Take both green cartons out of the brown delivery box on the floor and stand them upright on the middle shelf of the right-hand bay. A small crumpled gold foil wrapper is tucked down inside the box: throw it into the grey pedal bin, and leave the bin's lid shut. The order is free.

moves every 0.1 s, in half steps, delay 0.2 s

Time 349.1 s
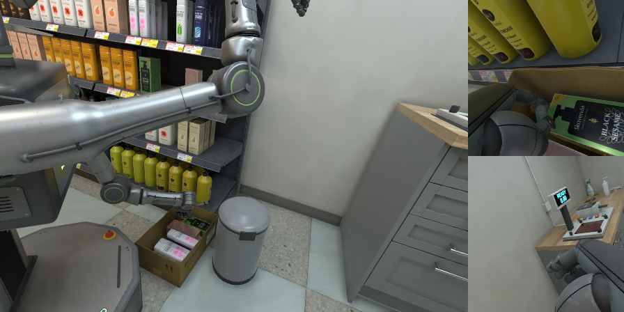C526 R524463441513552584599492489114t518487647i525624648m505625649r485625645l467623622e499518373 L458727488508599487540485410000t539407613i534371645m506452576r488455570l474455565e385649441

L510432487496524475500
L515438483496524475500
L519444482498524474500
L525452480496524472500
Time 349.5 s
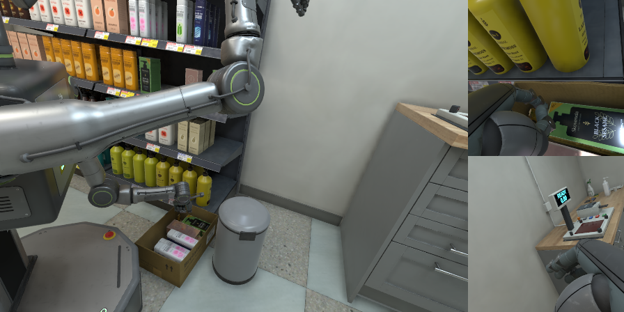C526 R524463441513552584599492490114t518487647i525624648m505625649r485625645l467623622e499518373 L460716486518597483525478406000t539407613i534369645m506452576r488455570l474455565e375651438

L530458479496524472500
L534466479499524473500
L538474478499522473500
L543482477501522472500
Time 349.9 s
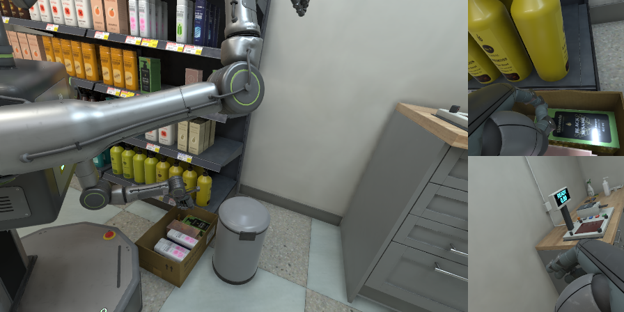C526 R524463441513552584599492490114t518487647i525624648m505625649r485625645l467623622e499518373 L465708482530593478509474404000t539407613i534369644m506452576r488455570l474455565e370652435

L547488476501522472500
L549496475501522472500
L553502474502520473500
L553508474502518473500
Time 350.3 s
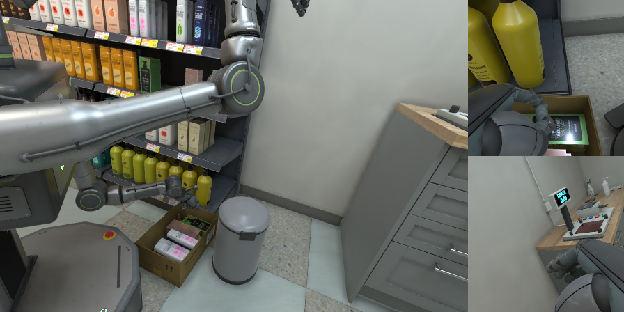C526 R524463441513552584599492489114t518487647i525624648m505625649r485625645l467623622e499518373 L473705478540588473492474404000t539407613i534369644m506452576r488455570l474455565e368652434

L553514477502516476500
L540504484503514475500
L520480497505512474500
L490468523505510471500
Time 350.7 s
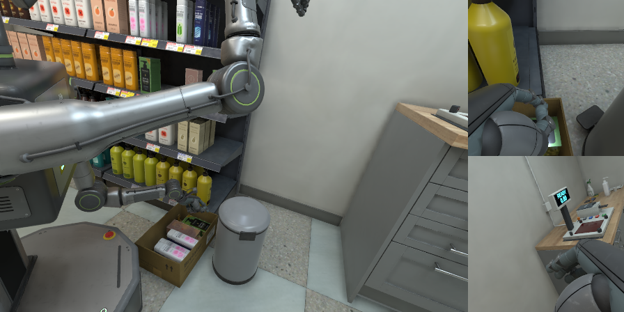C526 R524463441513552584599492489114t518487647i525624648m505625649r485625645l467623622e499518373 L482707474549581469479477405000t539407613i534369644m506452576r488455570l474455565e369652433

L465476555507510467500
L448494583507510464500
L441506597508510461500
L443508593507508464500
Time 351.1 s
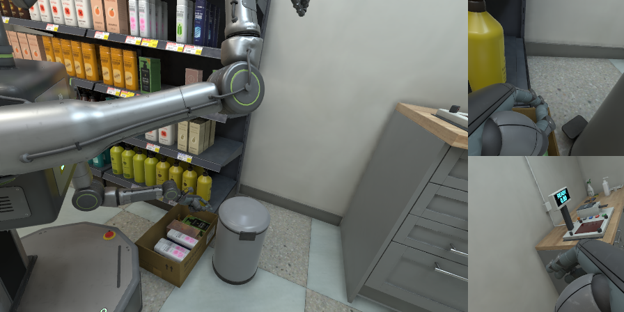C526 R524463441513552584599492489114t518487647i525624648m505625649r485625645l467623622e499518373 L481703478560574469469485406000t539407613i534369644m506452576r488455570l474455565e360653438

L452506578504506469500
L461506564504504476500
L467504556504504479500
L474502545505504484500
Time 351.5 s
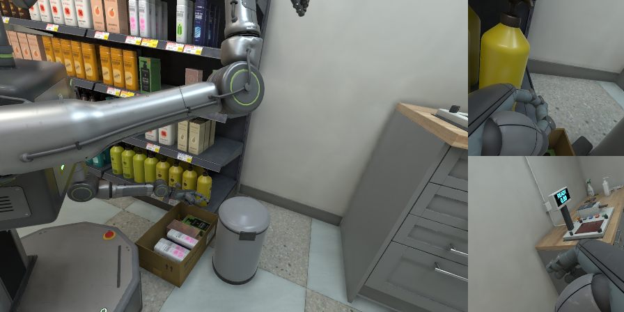C526 R524463441513552584599492489114t518487647i525624648m505625649r485625645l467623622e499518373 L473704493571562467463494407000t539407613i534369644m506452576r488455570l474455565e349653451

L482500529
L491500515501500494500
hold
hold
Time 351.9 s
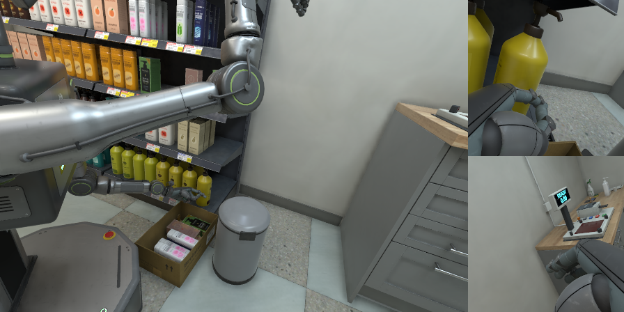C526 R524463442513552584599492489114t518487647i525624648m505625649r485625645l467623622e499518373 L470704500576556467460500408000t539407613i534369644m506452576r488455570l474455565e346652456

hold
hold
Lt500506508i498500501m500500501
Lt497528525i493502502m500499503r500500501
Lt489571537i488505503m501498508r500500502l501500502
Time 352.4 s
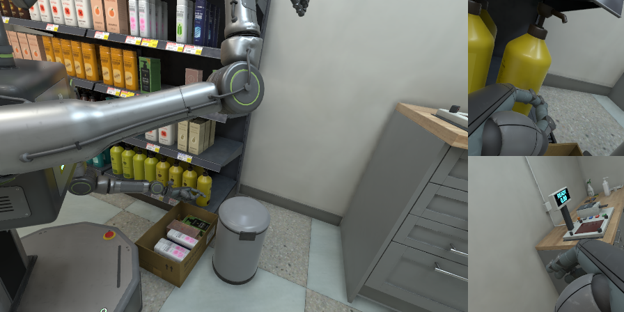C526 R524463442513552584599492489114t518487647i525624648m505625649r485625645l467623622e499518373 L469704500576556467461500408000t539409614i534369645m506452576r488455570l474455565e346652456

Lt482584527i488506503m501498508r500498506l501499504
Lt484566509i491505501m501499507r500499505
Lt489541496m500498505l501500502
Lr500499502l501500502
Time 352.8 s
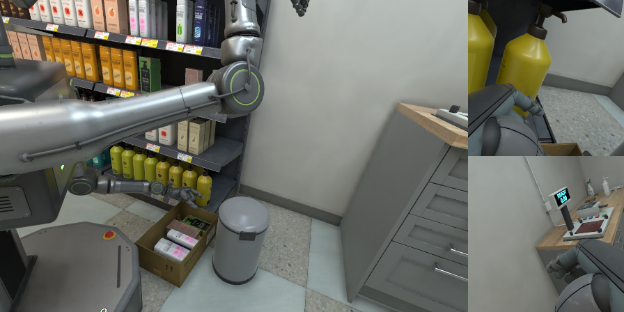C526 R524463442513552584599492489114t518487647i525624648m505625649r485625645l467623622e499518373 L469704500576556467461500408063t523493651i519376648m507450585r488454575l474454569e346652456

hold
Ll500499501
Lr500499502l500499501
hold
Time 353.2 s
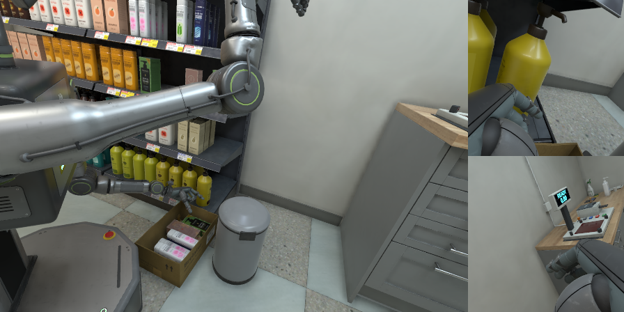C526 R524463442513552584599492489114t518487647i525624648m505625649r485625645l467623622e499518373 L469704500576556467461500408082t518512647i518376647m507449588r489453578l475453571e346652456

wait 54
L498498494499496506500
L494498492500492513500
L491500489499488518500
L490500490499484521500
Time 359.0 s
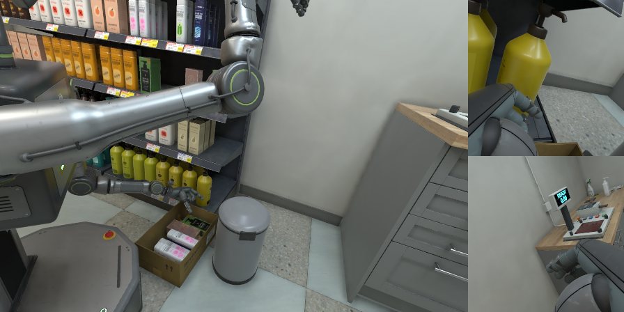C526 R524463442513552584599492489114t518487647i525624648m505625649r485625645l467623622e499518373 L469704499575557468462498407083t518513647i518376647m507449588r489452579l475453571e345652455

L486502488498480527500
L485502487497476532500
L483504485498474537500
L485504487498472537500
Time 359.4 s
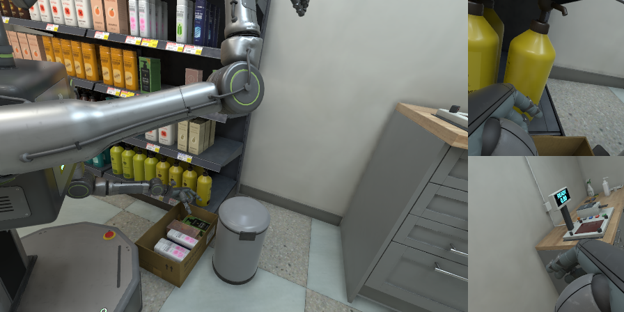C526 R524463442513552584599492489114t518487647i525624648m505625649r485625645l467623622e499518373 L467706498569567475472492404083t518513647i518376647m507449588r489452579l475453571e346653449

L486504485498472537500
L485504484497472538500
L485504484498474540500
L485504484498474540500
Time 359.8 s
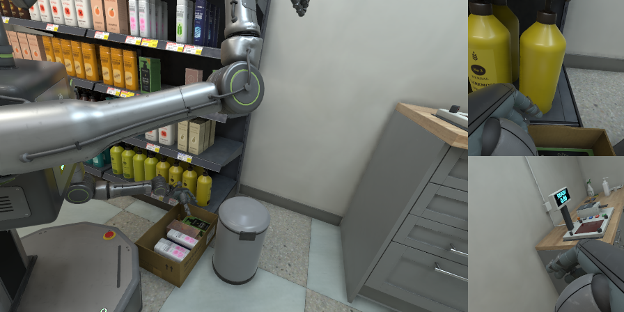C526 R524463441513552584599492489114t518487647i525624648m505625649r485625645l467623622e499518373 L464707496557580483490487401083t518513647i518376647m507449588r489452579l475453571e352654442

L485504484498474540500
L486506483497474538500
L486506483497474538500
L486508483495474539500
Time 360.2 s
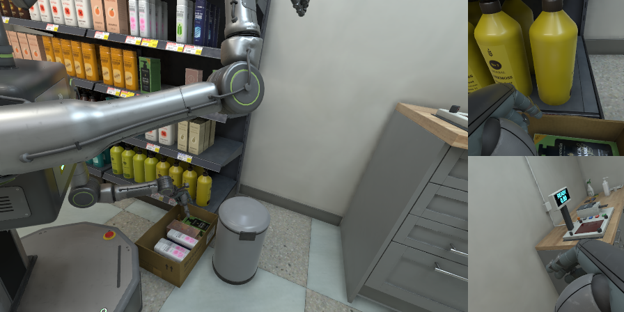C526 R524463441513552584599492489114t518487647i525624648m505625649r485625645l467623622e499518373 L460709494541591490508485401083t518513647i518376647m507449588r489452579l475453571e361653438

L488508484495474539500
L488508484496474541500
L488508484496474541500
L489508483496474541500
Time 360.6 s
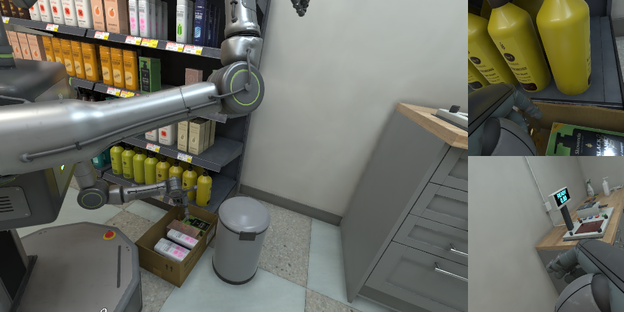C526 R524463441513552584599492489114t518487647i525624648m505625649r485625645l467623622e499518373 L457711492523597493526487404083t518513647i518376647m507449588r489452579l475453571e371652437

L488508484495474539500
L489506486497476535500
L493504491497484525500
hold
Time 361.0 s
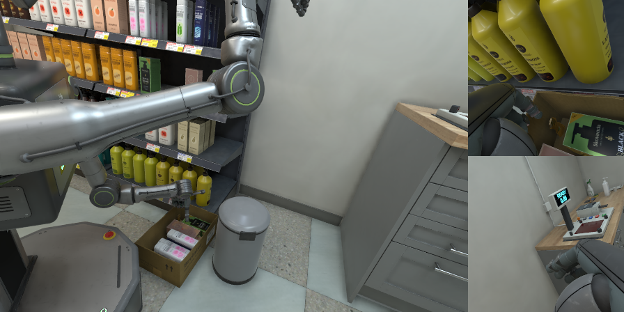C526 R524463441513552584599492489114t518487647i525624648m505625649r485625645l467623622e499518373 L454712490502600493543492410083t518513647i518376647m507449588r489452579l475453571e383649439

hold
hold
hold
hold
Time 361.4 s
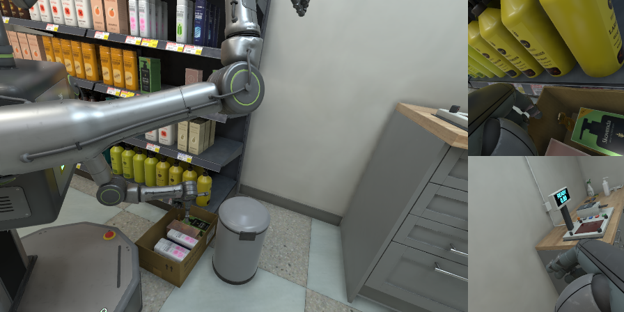C526 R524463441513552584599492489114t518487647i525624648m505625649r485625645l467623622e499518373 L453713489496600492546494411083t518513647i518376647m507449588r489452579l475453571e386648440

hold
L497500500
hold
hold
L500498500
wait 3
Lt510494502i501496499m500500503
Lt547465499i504487495m499496524r500503509l500501503
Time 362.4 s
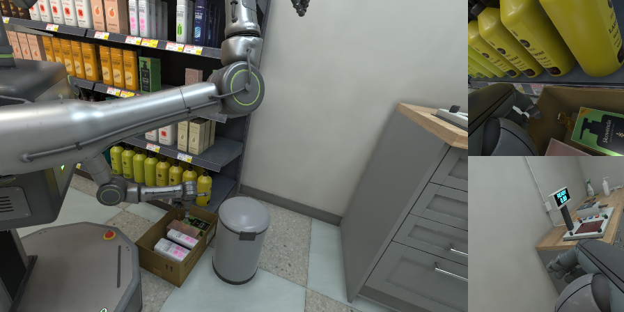C526 R524463441513552584599492489114t518487647i525624648m505625649r485625645l467623622e499518373 L453713489497600492546494411083t518513647i518376647m507449588r489452579l475453571e386648440

Lt569430482i509470484m497455558r496482549l498497525
Lt554403457i511462473m497392543r492425562l488465550
Lt503401445i510468474m499383506r491386529l480412534
Li506482481m501425478r495405491l479409501
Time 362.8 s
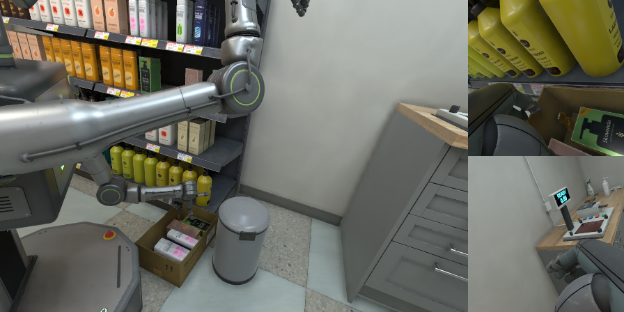C526 R524463441513552584599492489114t518487647i525624648m505625649r485625645l467623622e499518373 L453713489497600492546494411055t582462638i524353637m505424638r487447615l473454589e386648440

Lt483475484i502494493m501480488l486443479
Lt491495499i501501500m501499499l496482485
Lt494505509i502507507m500535518r501516510l499500500
Lt486513517i503518515m501599508r505577517l506537520
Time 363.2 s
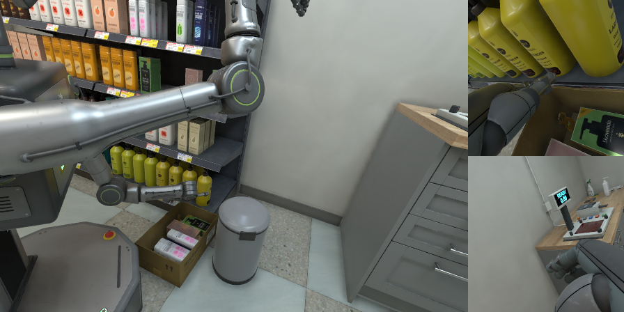C526 R524463441513552584599492489114t518487647i525624648m505625649r485625645l467623622e499518373 L453713489497600492546494411035t575382591i531332619m505327630r479336625l452358605e386648440

Lt477520518i502528519m501618458r508614477l517586506
Lt472519511i501523513m501578428r507589436l521590463
Lt481511504i501512505r504536433l511553443
Lt491503499i500505501r501503466l507511459
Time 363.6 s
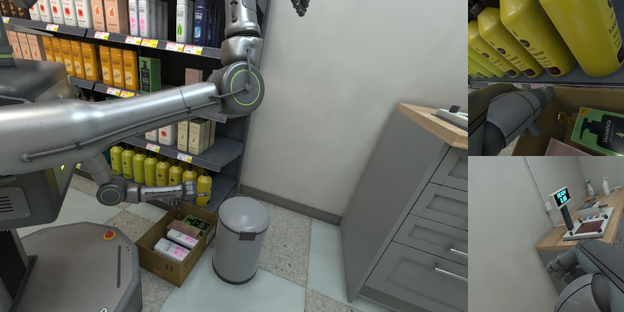C526 R524463441513552584599492489114t518487647i525624648m505625649r485625645l467623622e499518373 L453713489497600492546494411000t553398611i534362642m506446615r486441622l466426620e386648440

Lt499503501i501499498m500499494l503500489
Lt500501501l501499496
L500522500t500501500i501496497r500500499
L501556504t500501499i500495497l500500498
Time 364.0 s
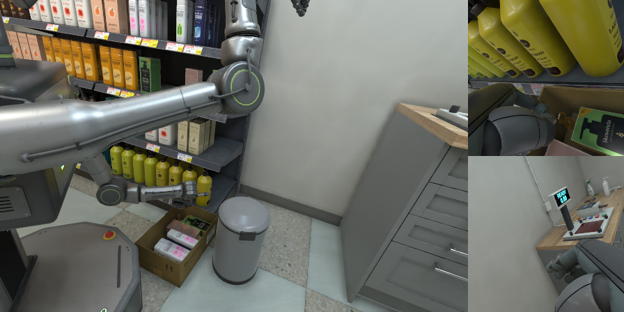C526 R524463441513552584599492489114t518487647i525624648m505625649r485625645l467623622e499518373 L453713489497600492546494411000t540406612i534374648m506452577r488455571l474456568e386648440

L502586506t499501499i500495497l500500499
L502600506i500495497
L502594503i501495497
L502582503i501495497
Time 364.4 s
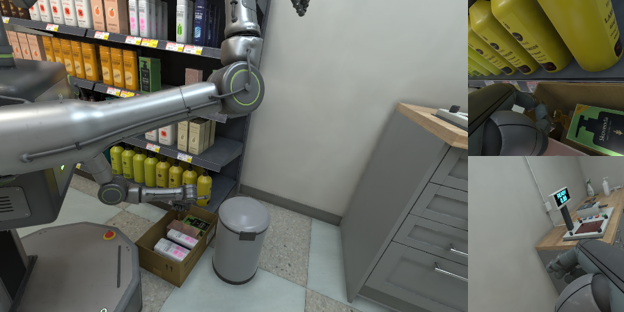C526 R524463441513552584599492489114t518487647i525624648m505625649r485625645l467623622e499518373 L453722490496600492546494411000t539407612i533374648m506452576r488455570l474455565e389647443

L501570502i501495497
L504560502i501495497
L509544498i501496497
L516524495i501496497
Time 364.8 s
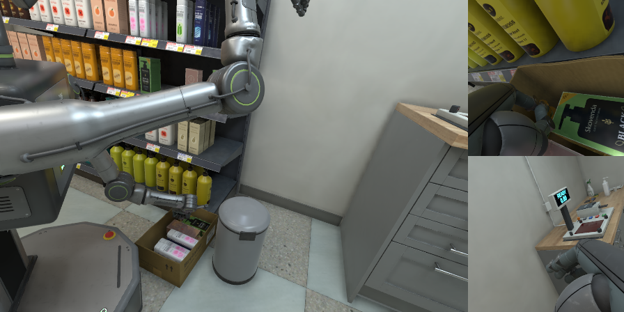C526 R524463441513552584599492489114t518487647i525624648m505625649r485625645l467623622e499518373 L454736490496600492546494411000t539407612i534374648m506452576r488455570l474455565e394645446

L523508490i500495497
L529502488i501496497
L525496490i503497497
L519488492498502497500i504499497
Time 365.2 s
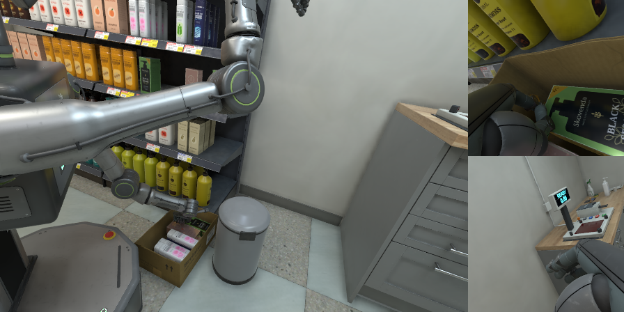C526 R524463441513552584599492489114t518487647i525624648m505625649r485625645l467623622e499518373 L456741490496600492547495412000t539407612i531370646m506452576r488455570l474455565e400642447

L512476496497502492500i504502498
L508462497495504491500i505503499
R496496498 L505450496496506488500i505502499
L505438496496508485500i506504500
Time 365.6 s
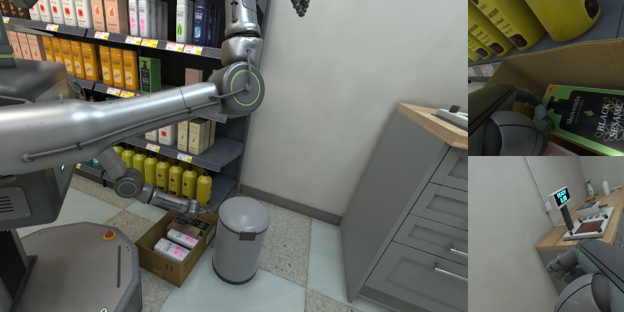C526 R524463441513552584599492489114t518487647i525624648m505625649r485625645l467623622e499518373 L458739489498600491548493412000t539407612i531364641m506452576r488455570l474455565e398643447

L502430496494512482500i505506501
L495428494494516482500i499504503
R499498498 L495442494495516484500i497502503
L496464495i497503503
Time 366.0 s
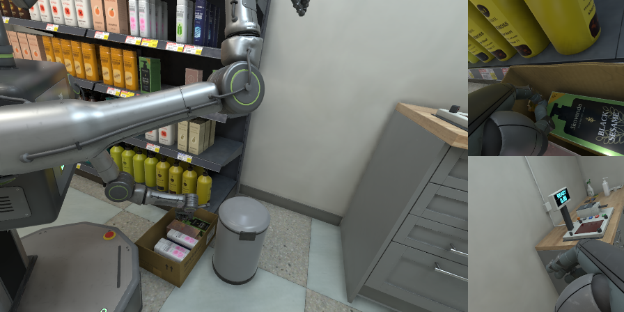C526 R524463441513552584599492489114t518487647i525624648m505625649r485625645l467623622e499518373 L459730488506599488543487411000t539407612i538369641m506452576r488455570l474455565e388647443

Li499500501
hold
L499496498i500498500
hold
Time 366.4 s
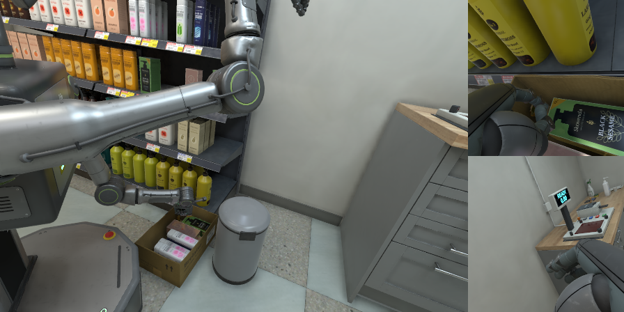C526 R524463441513552584599492490114t518487647i525624648m505625649r485625645l467623622e499518373 L459724487511599486537483408000t539407612i535370644m506452576r488455570l474455565e384649441

R498498497 L498498501499496498500
L497500510492484493500
L498502517487470490500
L498502524482460486500
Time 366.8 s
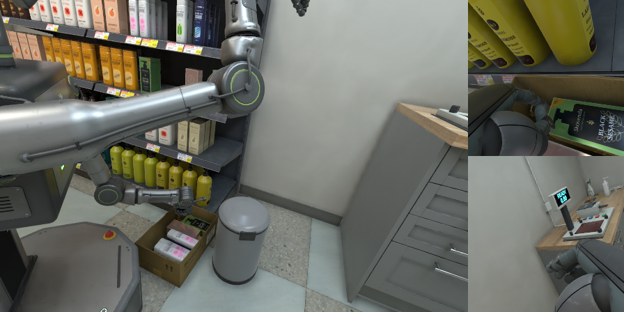C526 R524463441513552584599492489114t518487647i525624648m505625649r485625645l467623622e499518373 L459724488512598485539482410000t539407612i535369644m506452576r488455570l474455565e383649442

L500502526479456486500
L498502524479456486500
L498506524479458486500
L497518522483462488500
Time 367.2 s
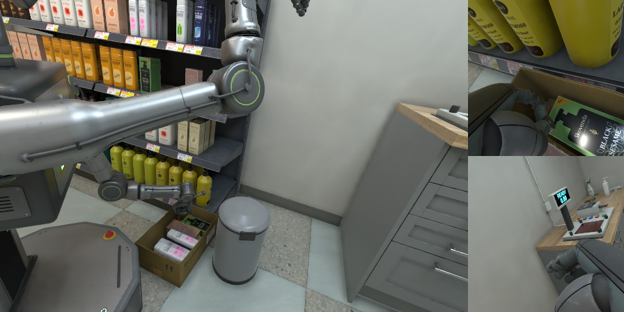C526 R524463441513552584599492489114t518487647i525624648m505625649r485625645l467623622e499518373 L459725491524595479557469423000t539407612i535369645m506452576r488455570l474455565e384648450

L498530517485468491500
L499544511491480495500
L502548503
L510536497
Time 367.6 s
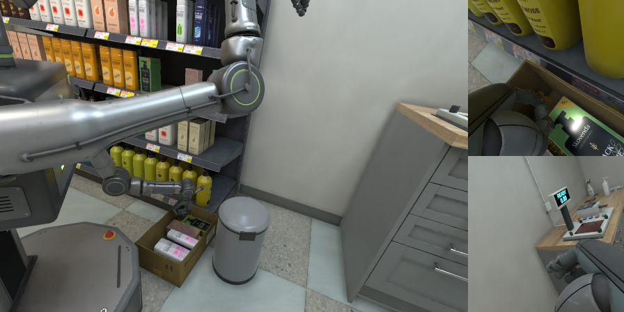C526 R524463441513552584599492489114t518487647i525624648m505625649r485625645l467623622e499518373 L460730494533591477568460439000t539407612i535369645m506452576r488455570l474455565e384647456

L518518494
L523504490
L523498490
L517492492
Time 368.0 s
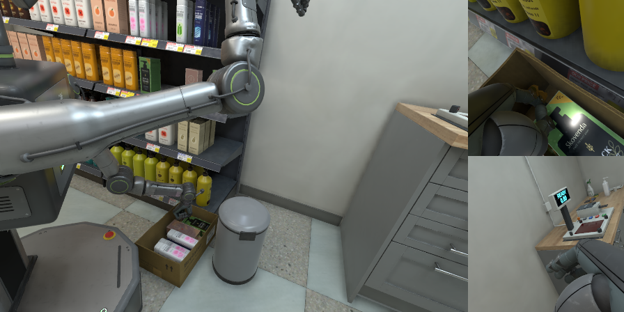C526 R524463441513552584599492489114t518487647i525624648m505625649r485625645l467623622e499518373 L462734493534591476568459440000t539407612i534367644m506452576r488455570l474455565e388645457

L511482494500500497500
L506470498499500496500i501506502
R498498497 L506458498498502494500i501507503
R498498497 L506446498497502492500i501509503
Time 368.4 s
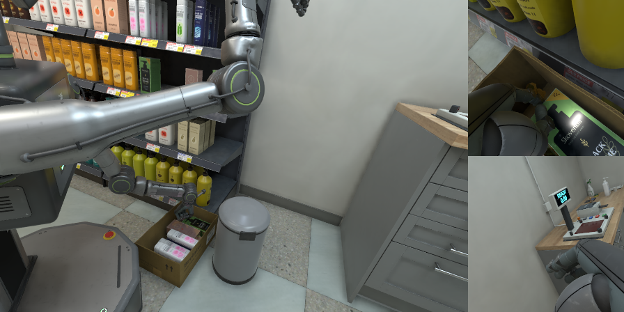C526 R524463442513552584599492490114t518487647i525624648m505625649r485625645l467623622e499518373 L463733493534591477569459441000t539407612i534363642m506452576r488455570l474455565e389645457

L509438495497502492500
L508434494497502492500i501506502
L509436495497502492500i500499500
L505456496
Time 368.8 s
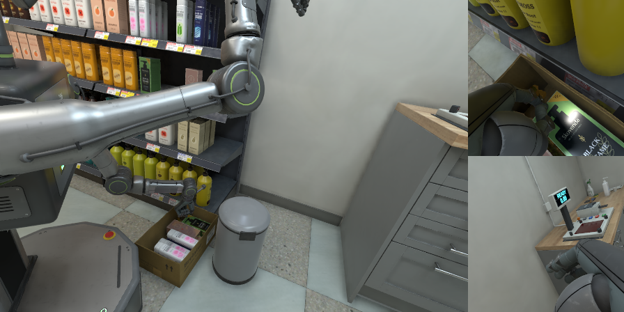C526 R524463441513552584599492489114t518487647i525624648m505625649r485625645l467623622e499518373 L465724492537589475567455441000t539407612i535372645m506452576r488455570l474455565e385646456

R498498497 L502476499
hold
Li500499500
hold
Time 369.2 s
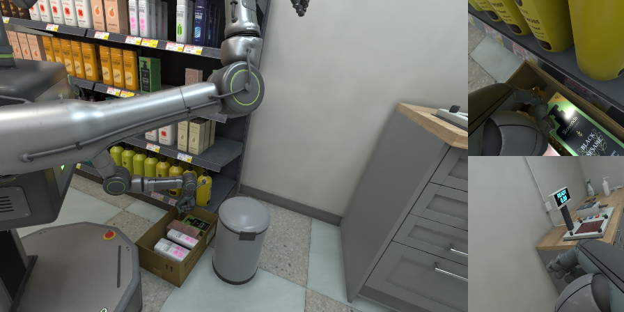C526 R524463441513552584599492490114t518487647i525624648m505625649r485625645l467623622e499518373 L465718492539588474566453441000t539407612i535370645m506452576r488455570l474455565e384647456

L500498500
R499498498 L488514504502500503500
L471534512505500509500
L463554514506500511500
L469560512505500509500
L482560506
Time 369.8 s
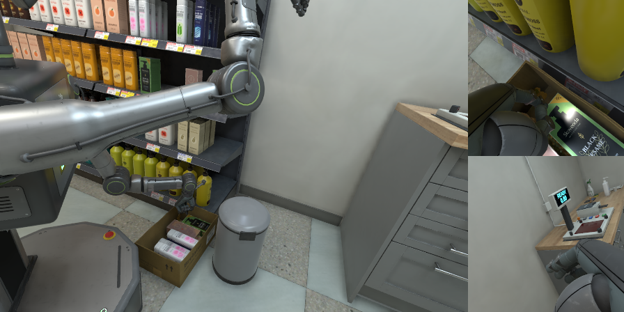C526 R524463441513552584599492489114t518487647i525624648m505625649r485625645l467623622e499518373 L463722493537589475567456440000t539407612i535369645m506452576r488455570l474455565e383647457

L494556502
L503542498
L512524493
L518508491
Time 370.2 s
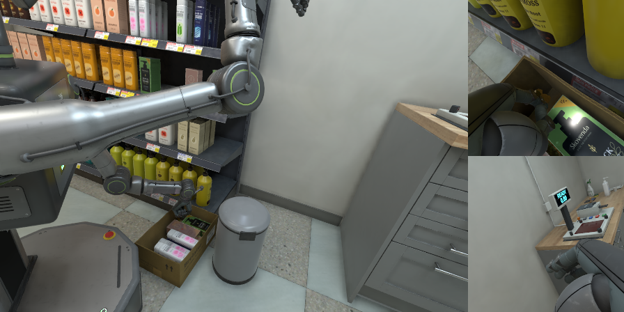C526 R524463442513552584599492489114t518487647i525624648m505625649r485625645l467623622e499518373 L460732494534591476568458440000t539407612i535369645m506452576r488455570l474455565e385646457

L525500490
L525498490i500500499
L527498489
L523496490i501505502
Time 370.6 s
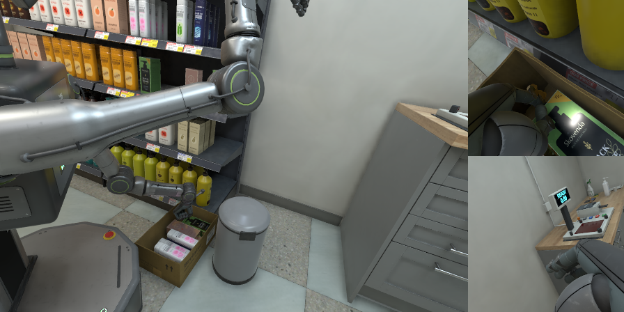C526 R524463442513552584599492489114t518487647i525624648m505625649r485625645l467623622e499518373 L462734493534591476568459440000t539407612i534365643m506452576r488455570l474455565e389645457

Li502509504
L514496495i503512505
Li503514506
Li503515506
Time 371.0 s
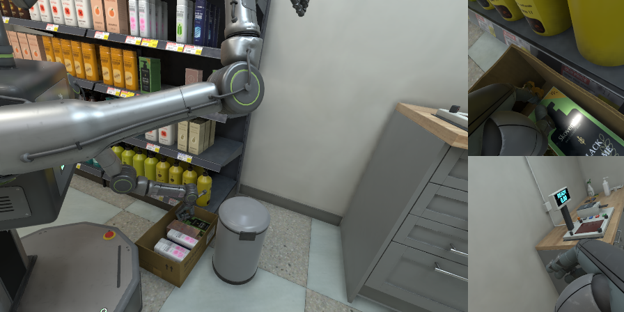C526 R524463442513552584599492489114t518487647i525624648m505625649r485625645l467623622e499518373 L464735492533591477570460440000t539407612i532359640m506452576r488455570l474455565e391644457

Li504517507
L511494494i504518507
L511490494i504519507
L514484495i504520507
L514476495498504494500i504521508
